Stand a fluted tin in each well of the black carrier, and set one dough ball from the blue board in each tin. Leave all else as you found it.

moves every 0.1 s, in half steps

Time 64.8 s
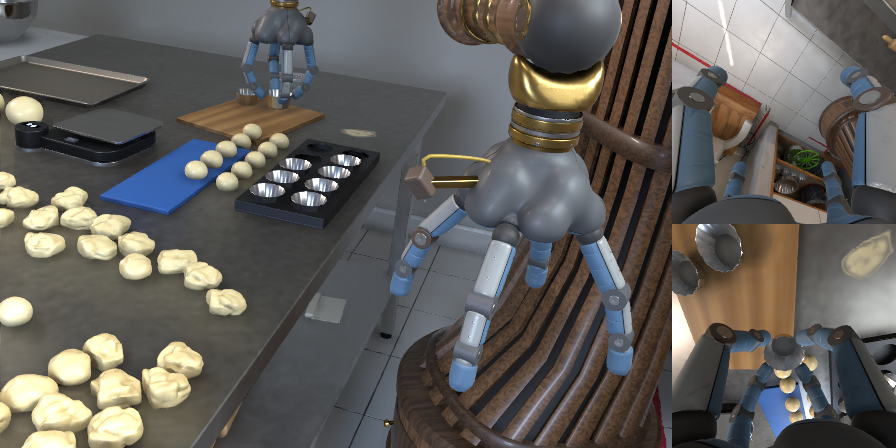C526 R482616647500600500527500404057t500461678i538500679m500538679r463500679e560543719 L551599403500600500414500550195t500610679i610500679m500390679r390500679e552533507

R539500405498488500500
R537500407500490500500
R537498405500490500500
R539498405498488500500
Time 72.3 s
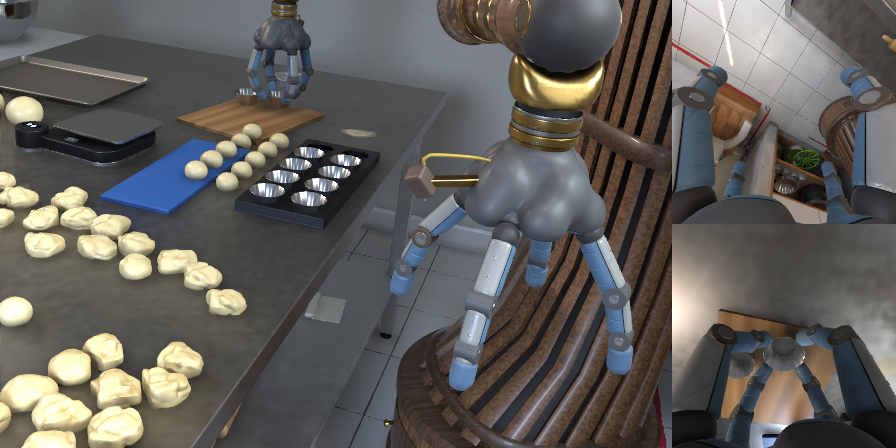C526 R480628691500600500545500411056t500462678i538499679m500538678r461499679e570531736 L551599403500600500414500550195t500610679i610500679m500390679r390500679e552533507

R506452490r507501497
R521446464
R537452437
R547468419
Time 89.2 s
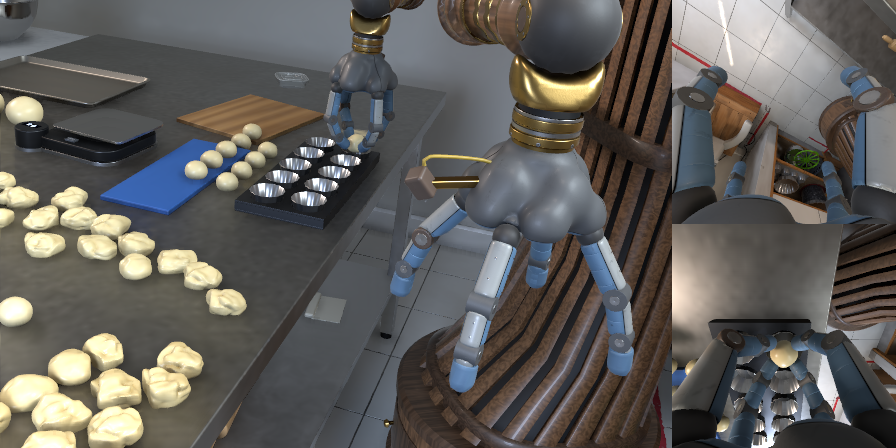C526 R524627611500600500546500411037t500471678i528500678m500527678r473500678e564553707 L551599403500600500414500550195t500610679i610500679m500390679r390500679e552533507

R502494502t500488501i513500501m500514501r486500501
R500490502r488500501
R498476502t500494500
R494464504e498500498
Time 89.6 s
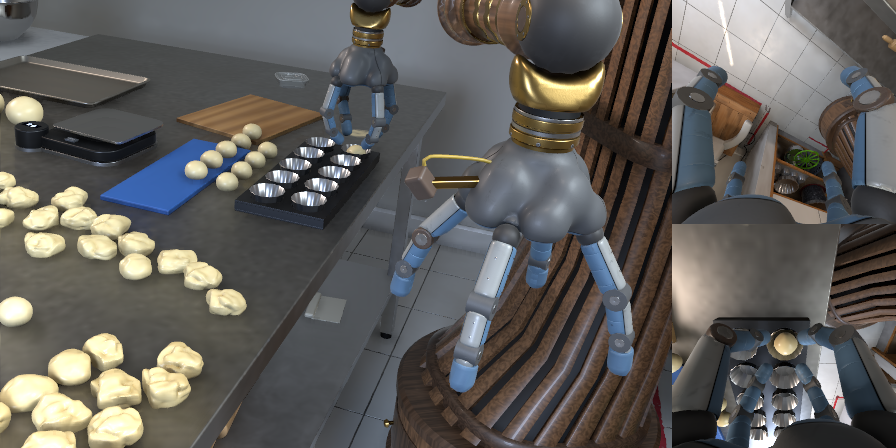C526 R524623611500600500546500411061t500460679i540500679m500540679r460500679e564552708 L551599403500600500414500550195t500610679i610500679m500390679r390500679e552533507

R472468514
R446480521
R424494529
R411502535
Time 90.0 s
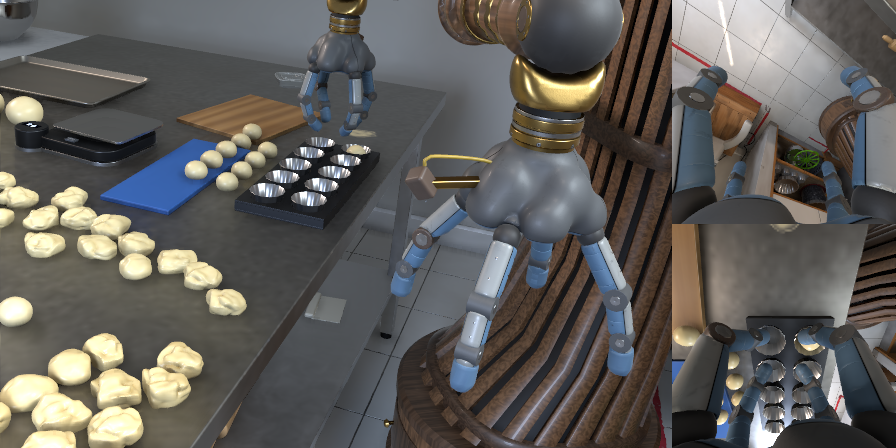C526 R510620616500600500546500411062t500459679i540500679m500541679r460500679e560551708 L551599403500600500414500550195t500610679i610500679m500390679r390500679e552533507

R405506537e470488496
R405506535
R407506535
R408508535
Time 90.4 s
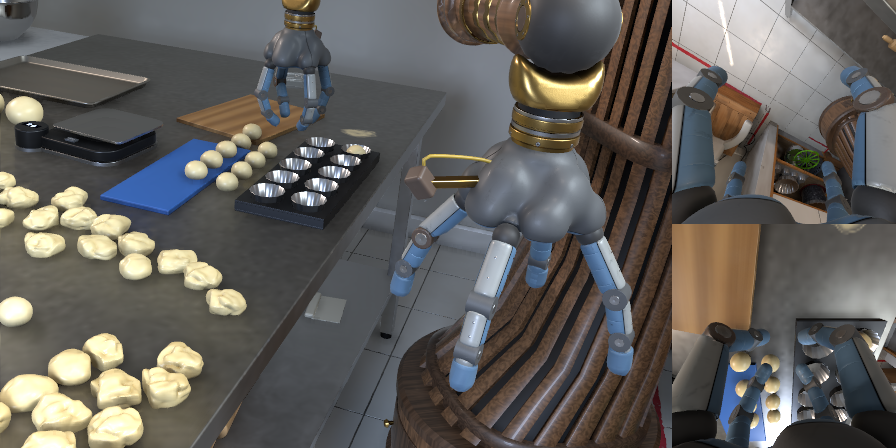C526 R488621624501600500546500411062t500459679i540500679m500541679r460500679e552547707 L551599403500600500414500550195t500610679i610500679m500390679r390500679e552533507

R409508535
R416506533
R434506527
R456504517
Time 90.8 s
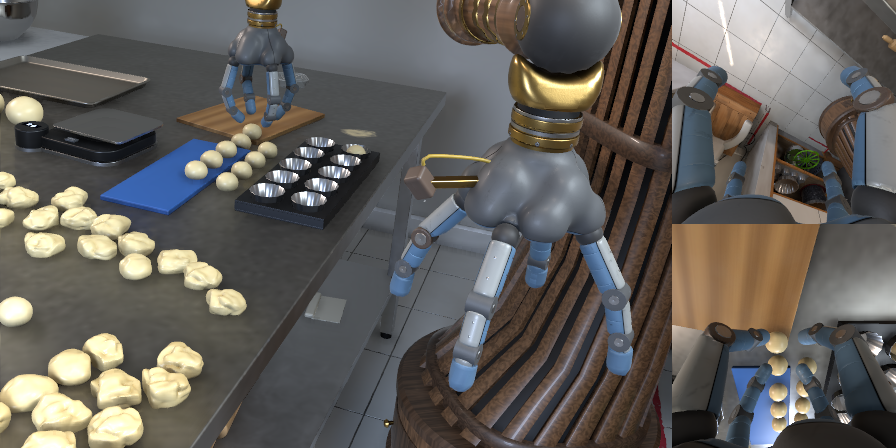C526 R471623630501600500546500411062t500459679i540500679m500541679r460500679e544543705 L551599403500600500414500550195t500610679i610500679m500390679r390500679e552533507

R478500512
hold
R502498500
hold
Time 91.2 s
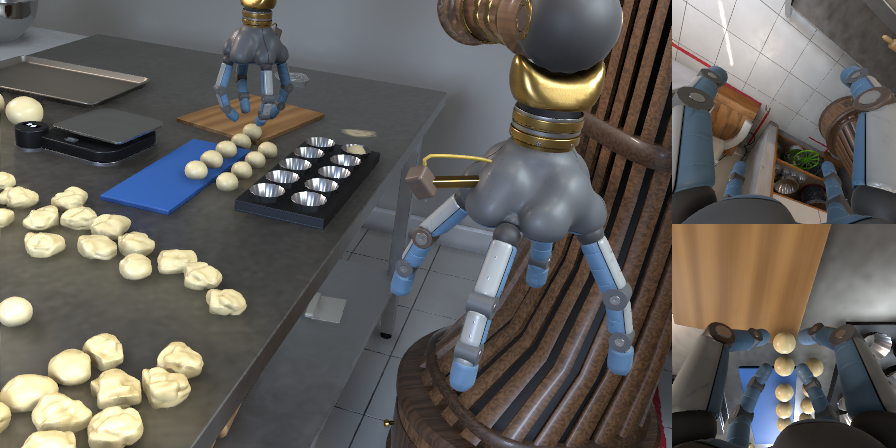C526 R469623631500600500546500411062t500459679i540500679m500541679r460500679e543542705 L551599403500600500414500550195t500610679i610500679m500390679r390500679e552533507

hold
hold
R502520500t500505501i494500500m500493500r507500500
R502538502t500511501i488500500m500488500r512500500
R504538502t500512500i487500500m500487500r512500500
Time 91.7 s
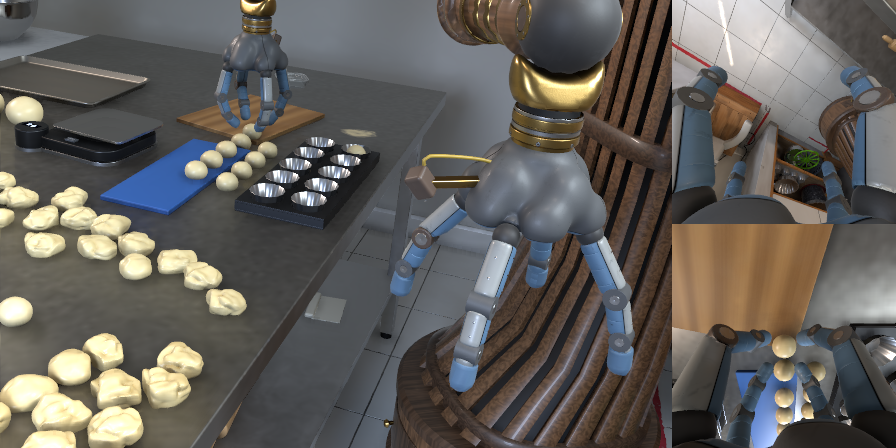C526 R469628631500600500546500411052t500464680i536500679m500535680r465500680e543543704 L551599403500600500414500550195t500610679i610500679m500390679r390500679e552533507

R502528502t500504498i495500498m500495498r505500498
R502516500t500503498i495500498m500495498r505500498
Rt500501499i498500499m500498499r502500499
Rt500503500i497500500m500497500r503500500
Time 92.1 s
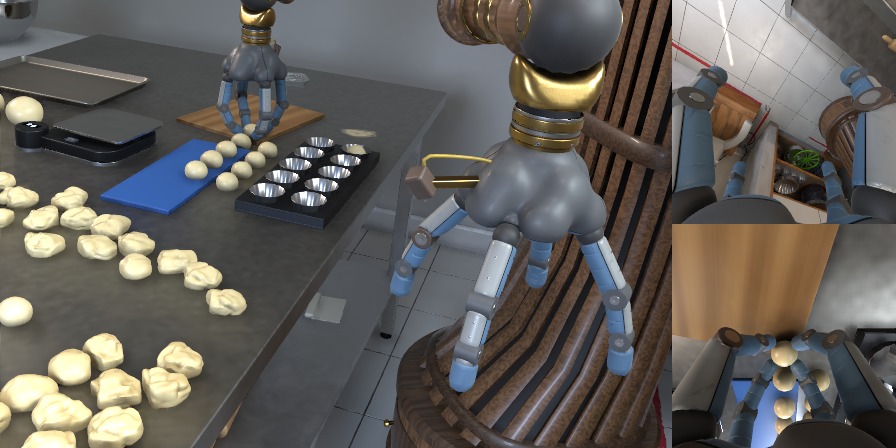C526 R469632631500600500546500411037t500471678i528500678m500528678r472500678e544544703 L551599403500600500414500550195t500610679i610500679m500390679r390500679e552533507

hold
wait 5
R502494502
R504474500
R510454498m500498499
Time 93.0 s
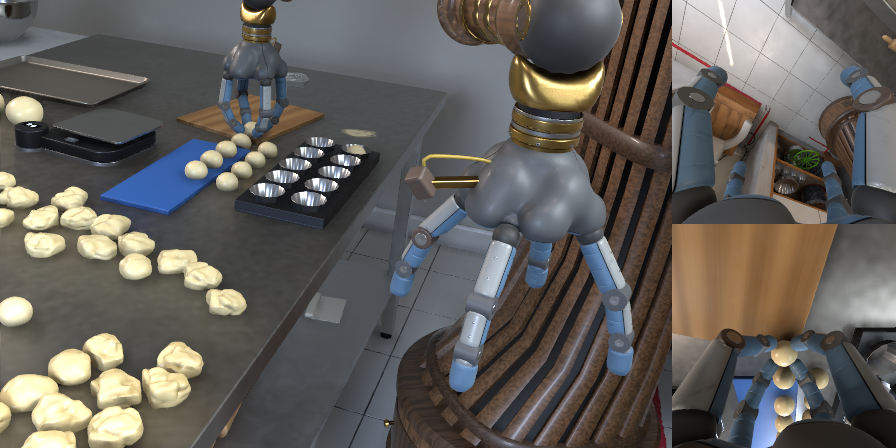C526 R470629631500600500546500411035t500472678i527500678m500527678r474500678e544544703 L551599403500600500414500550195t500610679i610500679m500390679r390500679e552533507

R534448488
R560452479
R582468469
R597486463
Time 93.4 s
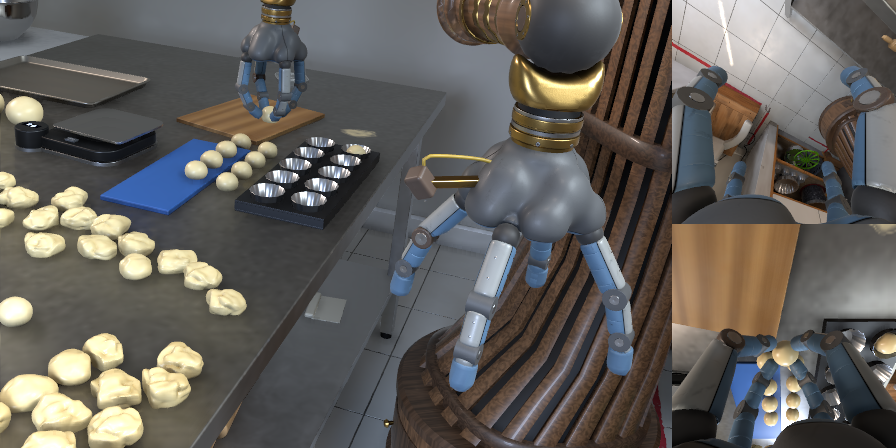C526 R481620626499600500546500411034t500472678i527500678m500526678r474500678e549545707 L551599403500600500414500550195t500610679i610500679m500390679r390500679e552533507

R601498461
R597502465
R582510471
R560518479
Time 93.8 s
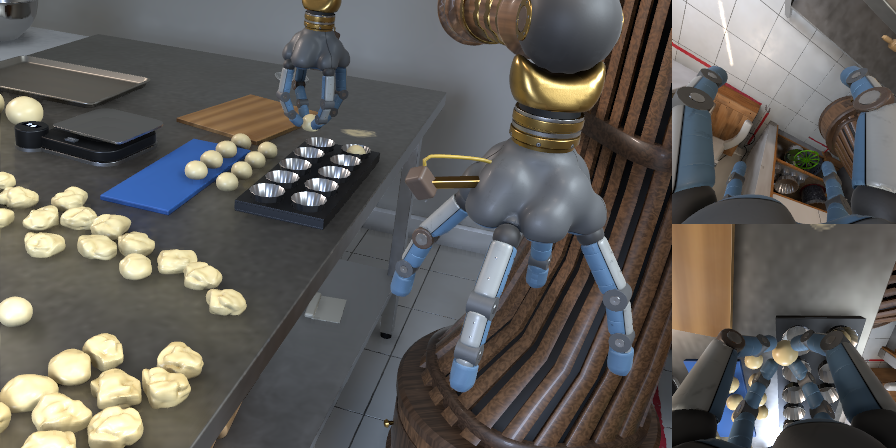C526 R502620619499600500546501411034t500472678i527500678m500526678r474500678e558550707 L551599403500600500414500550195t500610679i610500679m500390679r390500679e552533507

R534530486
R512536496
R502524502
R502506502
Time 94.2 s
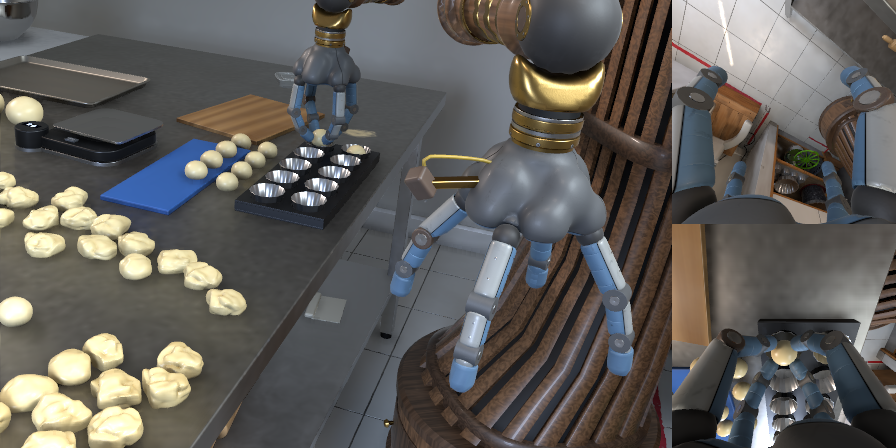C526 R506627617500600500546500411034t500472678i527500678m500526678r474500678e560551706 L551599403500600500414500550195t500610679i610500679m500390679r390500679e552533507

hold
hold
Rm500499500
R500496502t500498500i502500500m500502500r498500500
R500494502t500494501i507500501m500507501r493500501
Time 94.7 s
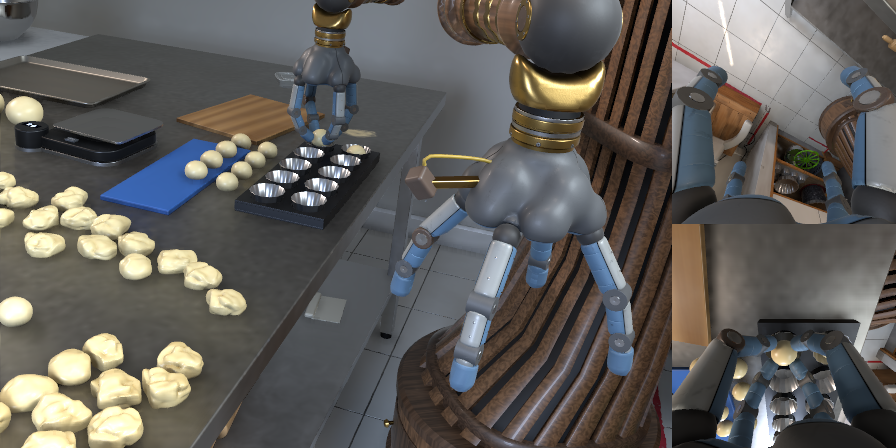C526 R506627617500600500546500411035t500472678i527500678m500526678r473500678e560551706 L551599403500600500414500550195t500610679i610500679m500390679r390500679e552533507

R502490500t500491501i510500501m500511501r490500501
R498478500
R488468498i505500500r495500500
R460478491500496500500
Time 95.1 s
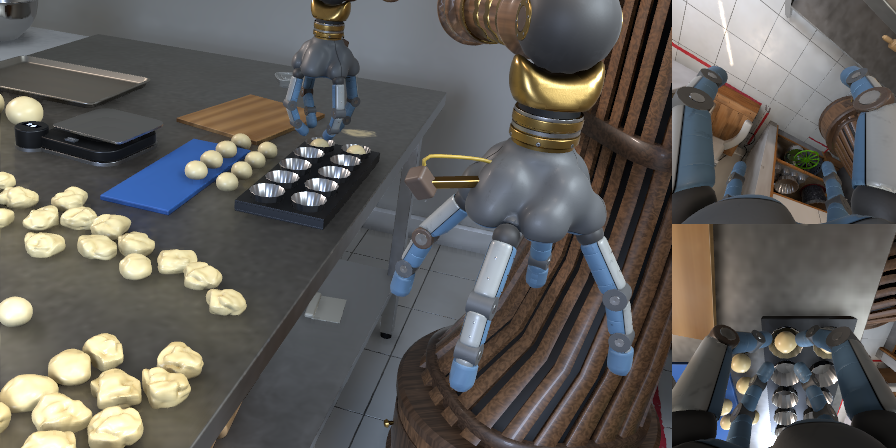C526 R504622617500600500546500411054t500463679i536500679m500536679r464500679e558551706 L551599403500600500414500550195t500610679i610500679m500390679r390500679e552533507

R430496485500490500500
R414512481500484500500r499500500
R412520479498482500500
R428518483498486502500
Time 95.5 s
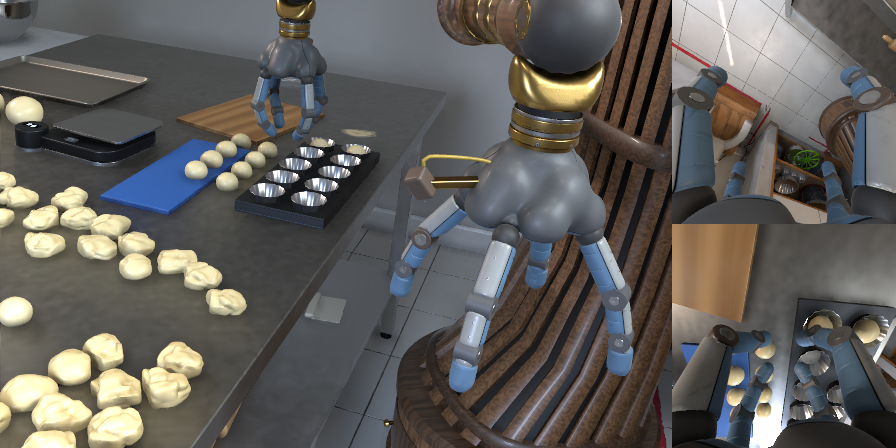C526 R487624612501600500555500416055t500463679i537500679m500537679r463500679e545547698 L551599403500600500414500550195t500610679i610500679m500390679r390500679e552533507

R450510489498490504500
R476504496
R496500502500498502500
hold
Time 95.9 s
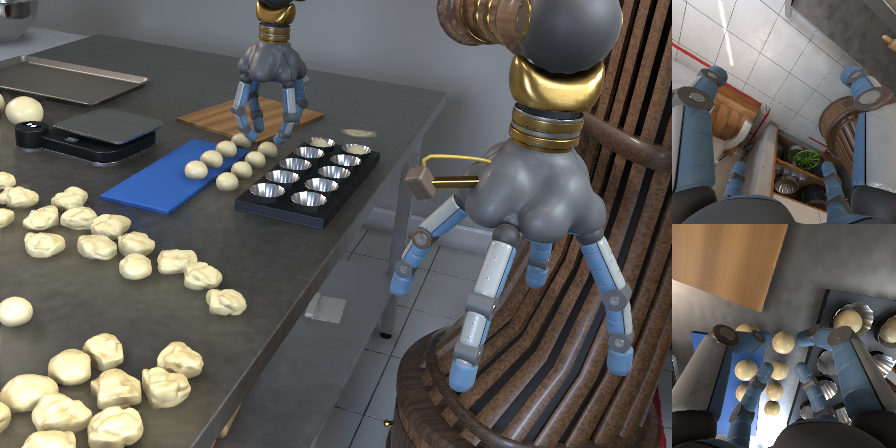C526 R480626611500600500559500419055t500463679i537500679m500537679r463500679e540545696 L551599403500600500414500550195t500610679i610500679m500390679r390500679e552533507

hold
R500518502
R500534500
R502538500
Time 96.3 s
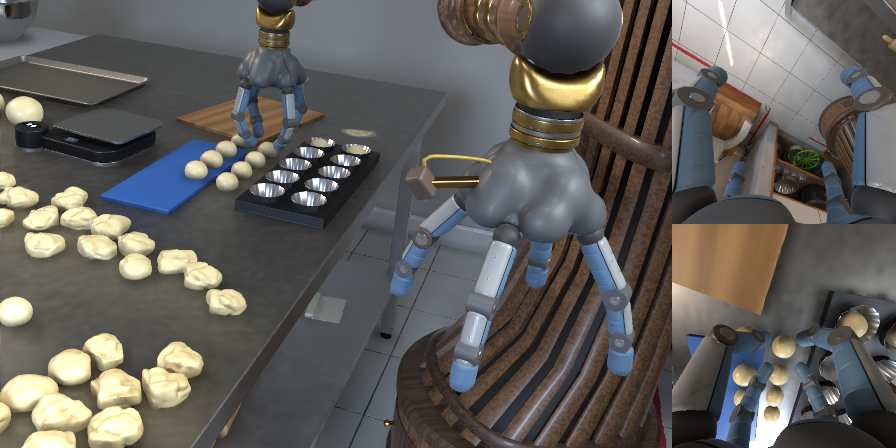C526 R479630611500600500559500419055t500463679i537500679m500537679r463500679e541546695 L551599403500600500414500550195t500610679i610500679m500390679r390500679e552533507

R504532502
R504518500
hold
hold
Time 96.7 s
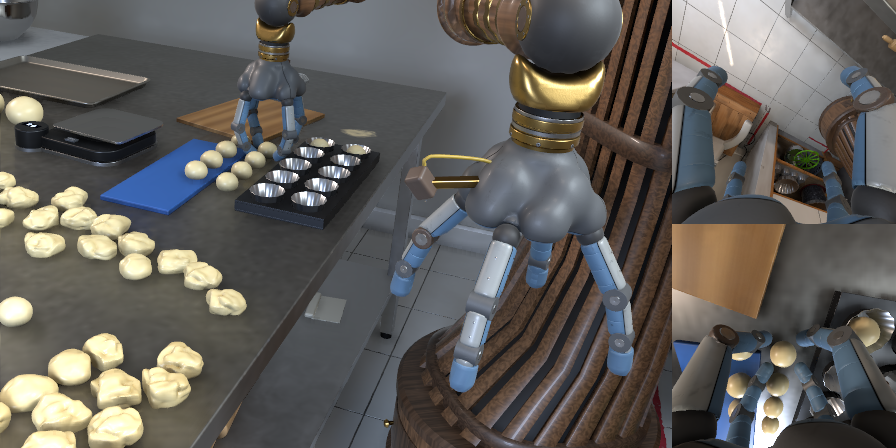C526 R480634611500600500559500419055t500463679i537500679m500537679r463500679e541547694 L551599403500600500414500550195t500610679i610500679m500390679r390500679e552533507

hold
Rt500503500i497500500m500497500r503500500
Rt500506500i492500500m500495500r506500500
Ri495500500m500495500
Rt500506500i495500500m500494500r506500500
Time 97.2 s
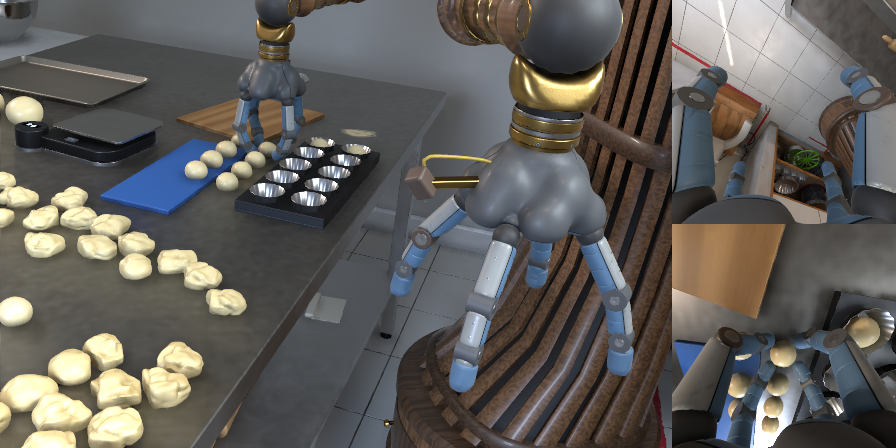C526 R480634611500600500559500419045t500469679i531500679m500533679r468500679e541547694 L551599403500600500414500550195t500610679i610500679m500390679r390500679e552533507

Rt500505500i495500500m500494500r506500500
Rt500502499i498500499m500498499r502500499
Rt500503499i496500499m500496499r504500499
Ri497500499m500497499r504500499
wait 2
Rr502500499
Rm500498499
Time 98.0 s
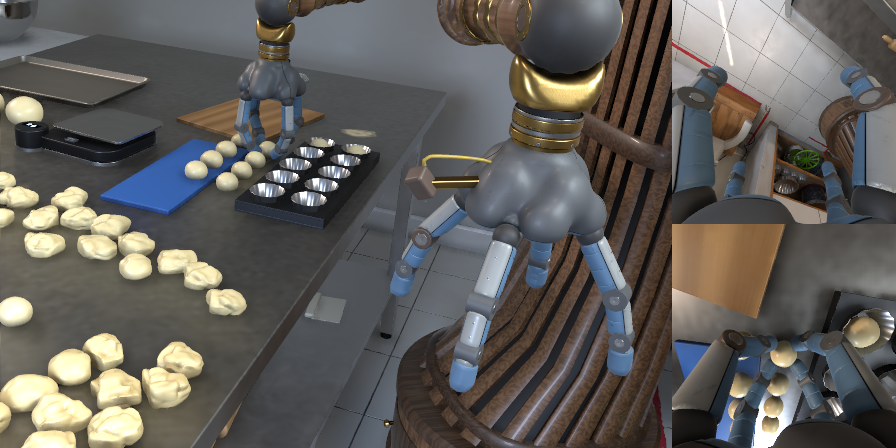C526 R480634611500600500559500419034t500473679i526500678m500527678r474500679e541547694 L551599403500600500414500550195t500610679i610500679m500390679r390500679e552533507

R502496502
R502478502
R506458500
R522444492500504500500
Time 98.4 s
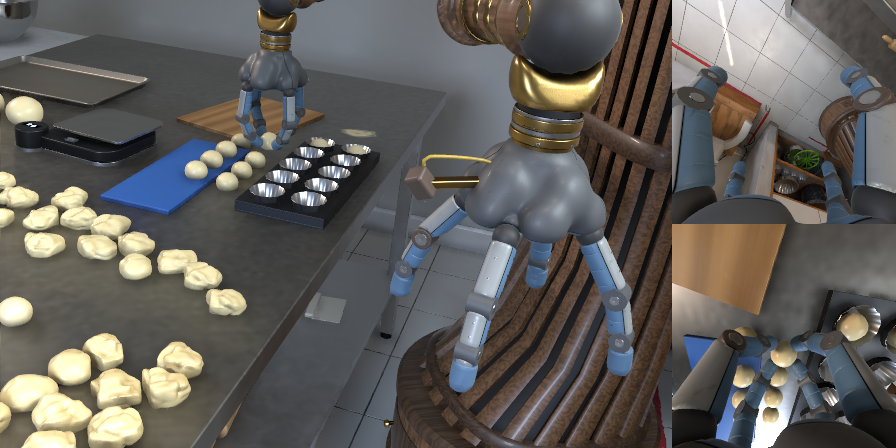C526 R481628610500600500559500419034t500473679i526500678m500527678r474500678e541546695 L551599403500600500414500550195t500610679i610500679m500390679r390500679e552533507

R542442483500506500500
R564456475500508500500
R582472467500510500500
R589486463500510498500
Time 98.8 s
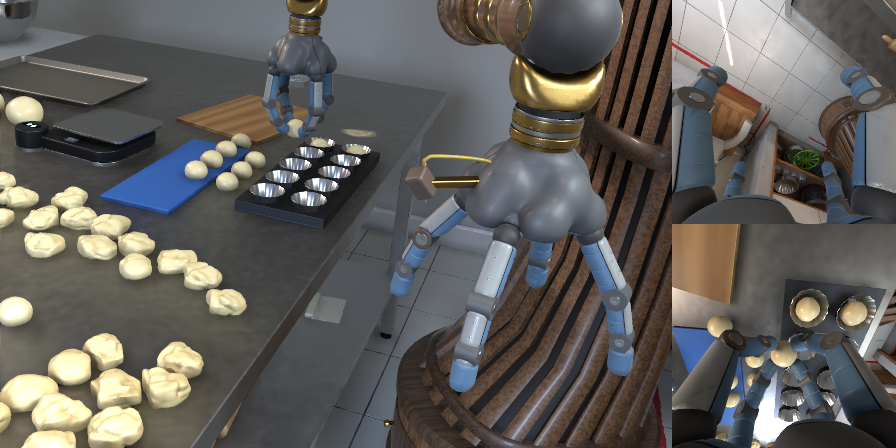C526 R496619604499600499553500415034t500473679i526500678m500527678r474500678e546549696 L551599403500600500414500550195t500610679i610500679m500390679r390500679e552533507

R589496461500510498500
R587502465500510500500
R582506467500508498500
R566512473500506498500
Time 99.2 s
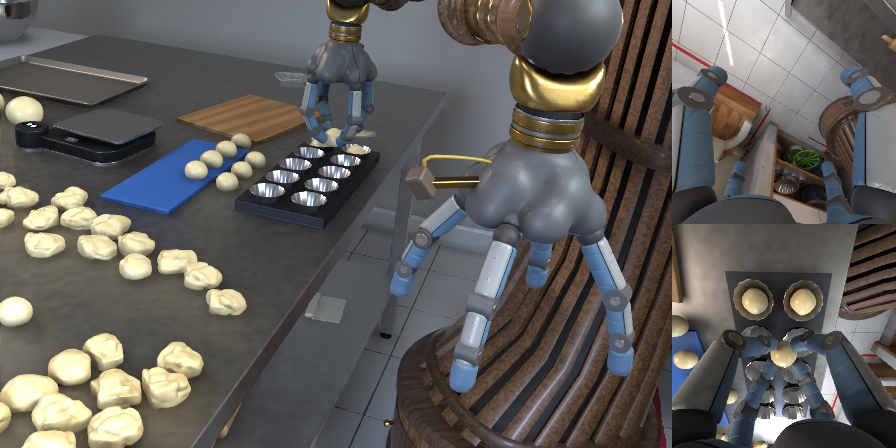C526 R514620596499600499547500412034t500473679i526500678m500526678r474500678e554555693 L551599403500600500414500550195t500610679i610500679m500390679r390500679e552533507

R546520481500504500500
R526528490
R510532498500500498500
R500520504
